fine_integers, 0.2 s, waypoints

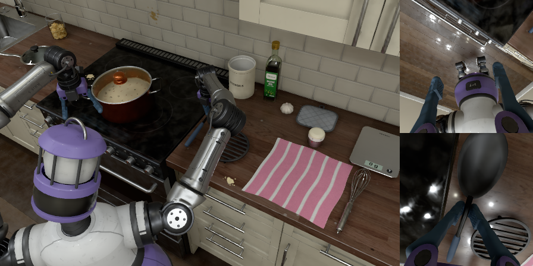R 583 -487 46, 5 -4 -100, -69 -72 0, 9. L 445 -21 297, 0 0 -100, 0 -100 0, 100. Camera -495 -273 1056, 69 -10 -72, -22 -97 -7
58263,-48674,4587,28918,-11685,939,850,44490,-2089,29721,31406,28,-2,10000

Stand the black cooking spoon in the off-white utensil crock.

58812,-49308,10364,28373,-11455,2651,0,44471,-2081,29730,31403,27,7,10000
